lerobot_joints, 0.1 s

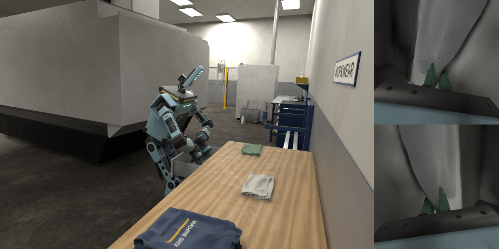R joints 68 30 -111 112 1 -80 18, 348 -109 661, 56 0 -83, 83 1 56, 12. L joints 59 33 -99 111 -5 -79 9, 359 117 660, 58 1 -81, -81 -1 -58, 10. Torso joints 439. Base. Camera 994 -1969 1449, -38 90 -20, 92 40 2
{"right_j1.pos": 68.3, "right_j2.pos": 29.6, "right_j3.pos": -111.0, "right_j4.pos": 111.6, "right_j5.pos": 0.6, "right_j6.pos": -80.1, "right_j7.pos": 17.8, "right_grip.pos": 11, "left_j1.pos": 58.6, "left_j2.pos": 32.7, "left_j3.pos": -98.9, "left_j4.pos": 110.6, "left_j5.pos": -4.6, "left_j6.pos": -78.5, "left_j7.pos": 8.9, "left_grip.pos": 9, "t1.pos": 439.1, "forward.pos": 0.0, "left.pos": 0.0, "turn_left.pos": 0.0}

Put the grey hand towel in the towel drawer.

{"right_j1.pos": 69.2, "right_j2.pos": 30.3, "right_j3.pos": -110.4, "right_j4.pos": 115.1, "right_j5.pos": 1.7, "right_j6.pos": -82.7, "right_j7.pos": 17.0, "right_grip.pos": 6, "left_j1.pos": 59.8, "left_j2.pos": 33.6, "left_j3.pos": -99.1, "left_j4.pos": 114.5, "left_j5.pos": -3.5, "left_j6.pos": -81.5, "left_j7.pos": 8.5, "left_grip.pos": 5, "t1.pos": 439.6, "forward.pos": 0.0, "left.pos": -0.2, "turn_left.pos": 0.0}
